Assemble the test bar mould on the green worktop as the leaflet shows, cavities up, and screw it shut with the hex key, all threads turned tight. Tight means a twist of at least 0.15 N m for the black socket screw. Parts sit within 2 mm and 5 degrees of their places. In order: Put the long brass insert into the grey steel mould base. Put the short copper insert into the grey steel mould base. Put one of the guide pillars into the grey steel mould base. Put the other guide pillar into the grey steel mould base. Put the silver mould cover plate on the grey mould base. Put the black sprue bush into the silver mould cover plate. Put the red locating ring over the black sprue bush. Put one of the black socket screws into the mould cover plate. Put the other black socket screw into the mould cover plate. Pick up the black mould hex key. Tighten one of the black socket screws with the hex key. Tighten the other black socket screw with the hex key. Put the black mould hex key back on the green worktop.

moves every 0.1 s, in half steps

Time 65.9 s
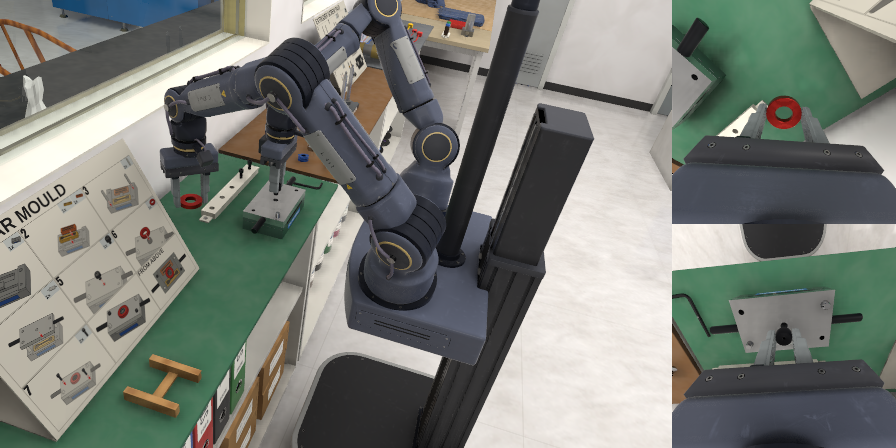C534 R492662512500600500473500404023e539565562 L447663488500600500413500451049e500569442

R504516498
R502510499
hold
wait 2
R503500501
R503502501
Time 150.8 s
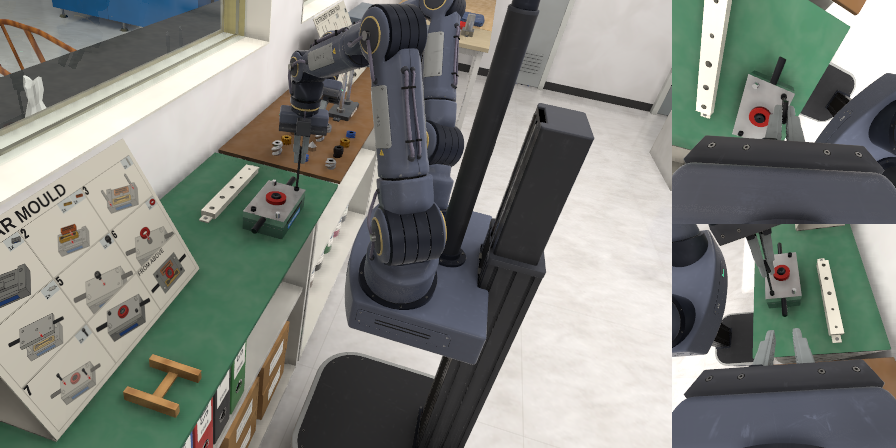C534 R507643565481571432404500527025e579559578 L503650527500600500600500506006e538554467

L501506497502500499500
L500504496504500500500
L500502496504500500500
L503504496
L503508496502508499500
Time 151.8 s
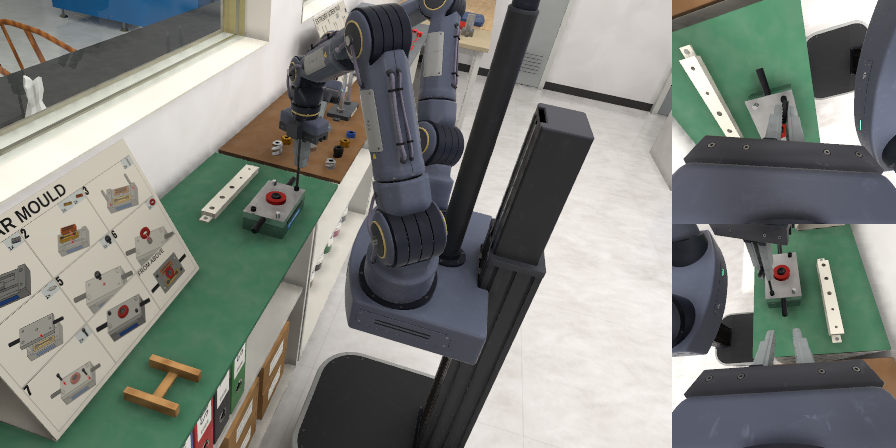C534 R507643565481571432404500527025e579559578 L504653527502600502575500434006e531555463

L503500494500612500500
L503500494500612500500
L502500492499610498500
L502500492500614500500
L501500493500612500500
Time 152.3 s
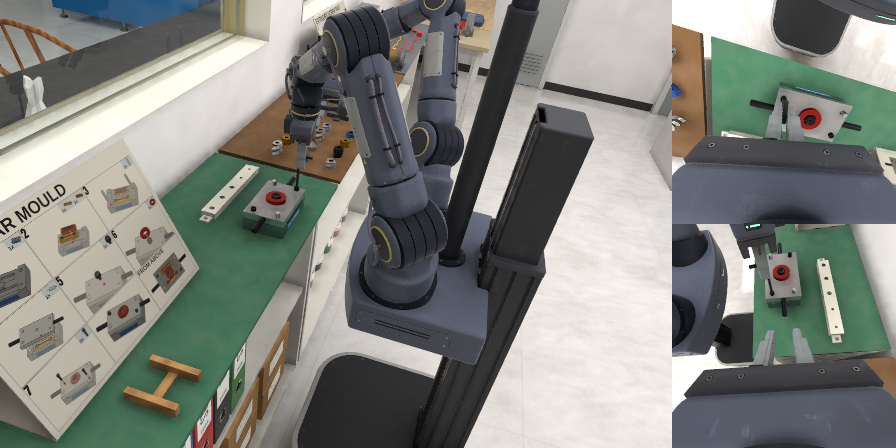C534 R507643565481571432404500527025e579559578 L505653526503600500491500400006e522557459

L499500494500612500500e464516488
L499500494499612498500
L497500495500612500500
L497500495500614500500
L497500495500612500500
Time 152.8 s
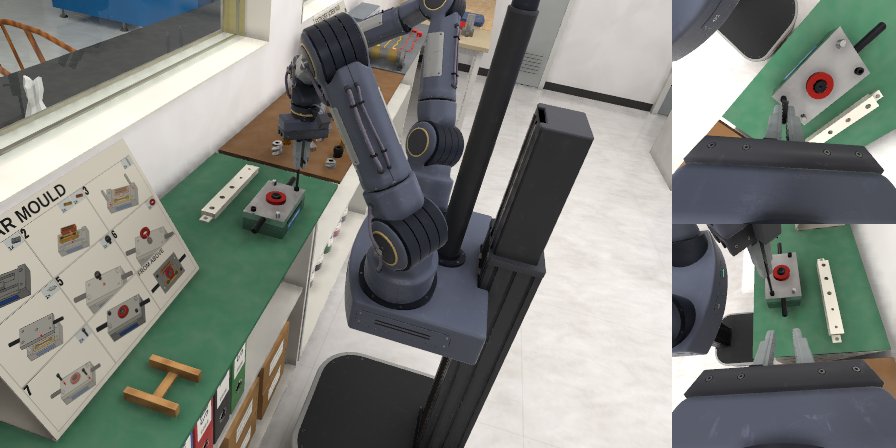C534 R507643565481571432404500527025e579559578 L504653525501600497409500459006e514561456

L496500497500614500500
L496500497500610500500
L497500499500612500500
L497500499500612500500
L498500501500610500500
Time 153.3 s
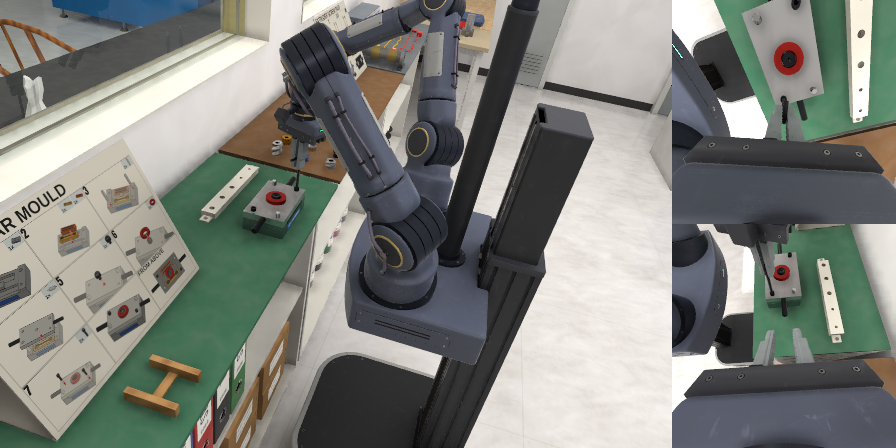C534 R507643565481571432404500527025e579559578 L503653525498600498428500569006e506565453

L498500501500610500500e466526492
L498500501500608500500
L500500500500576500500
L502500499500540500500
L502500499500526500500
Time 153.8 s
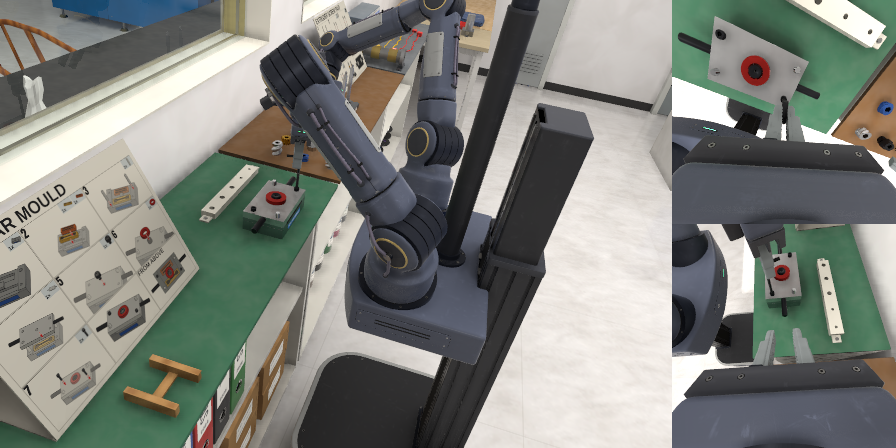C534 R507643565481571432404500527025e579559578 L502653526497600500497500600006e500570451

L502500499500524500500
L502500499500522500500
L502500499500522500500
L501500497500524500500
L501500497500524500500
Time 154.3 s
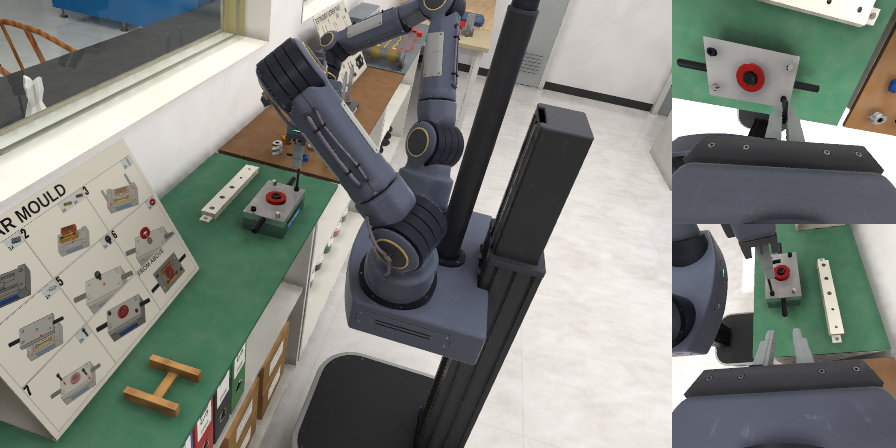C534 R507643565481571432404500527025e579559578 L502653526497600501519500598006e498572451

L501500497500518500500
L501498497500494500500
hold
hold
hold
hold
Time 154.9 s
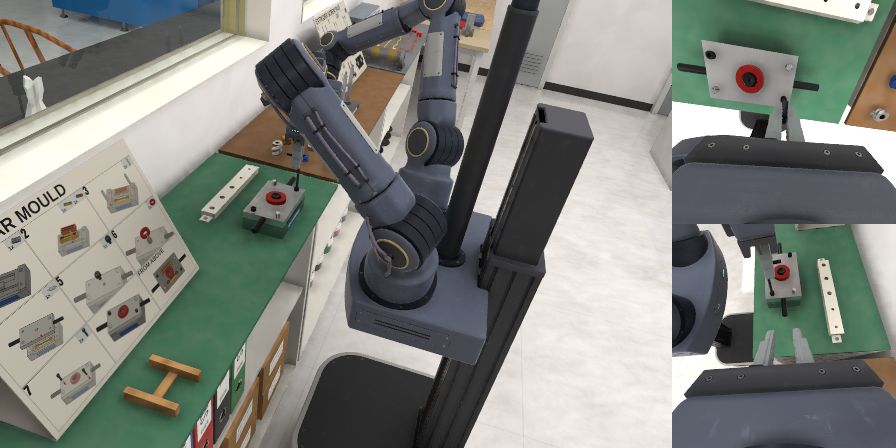C534 R507643565481571432404500527025e579559578 L502653526498600501520500598006e498572451

L501486497500494500500
L501474497500486500500
L503476496504474500500
L501488497510462497500
L496490493516442491500
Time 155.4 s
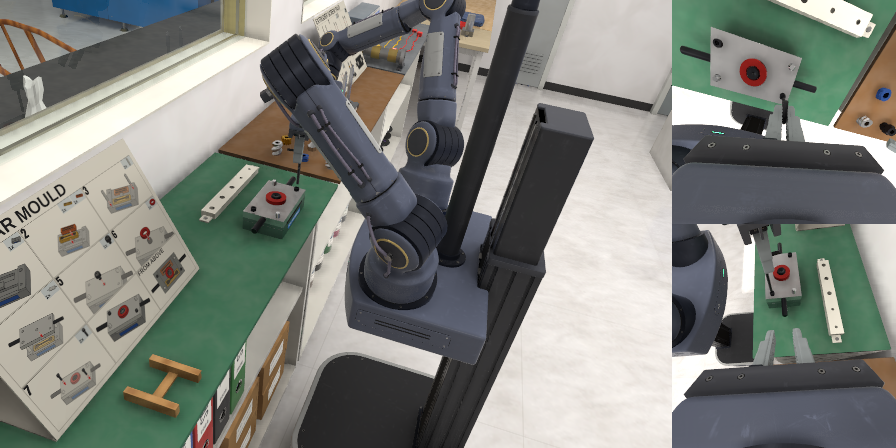C534 R507643565481571432404500527025e579559578 L502649526498600504502496600006e501569448

L491488489520422487500
L487490480520414482500
L482492471520412478500
L474492462517414472500
L470494457516414471500
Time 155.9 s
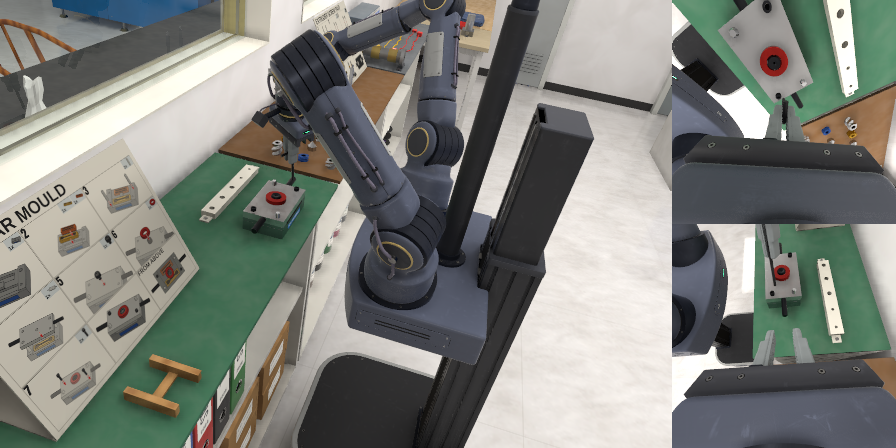C534 R507643565481571432404500527025e579559578 L497647520506597523429488569006e506563434

L471496459514414467500
R500498496 L475496463512418464500
R493502479 L473496464512418459500
R484504454 L472498461511420457500
R470508425 L474500462509422454500
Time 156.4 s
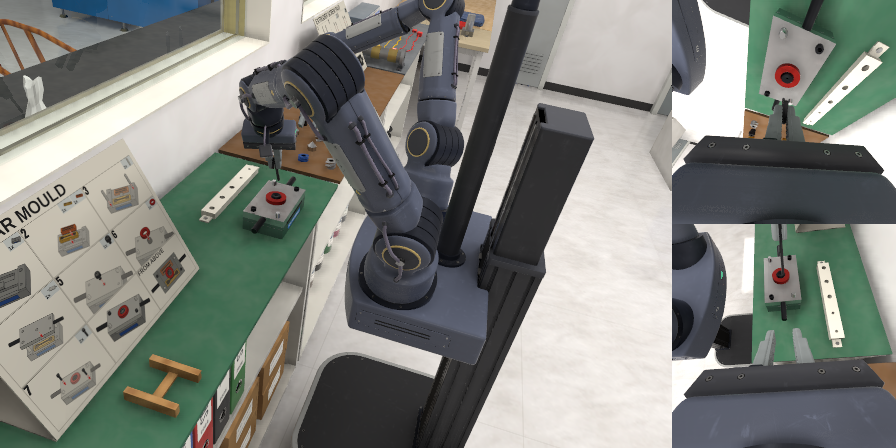C534 R506643562481571432404500527025e578559578 L490646511513591541401512504006e511561420

R460510403 L475502463509422450500
R455512394 L479504470508426448500
R455512390 L483506477506428444500
R454512388 L490510485504430441500
R454512388 L494512489505436443500
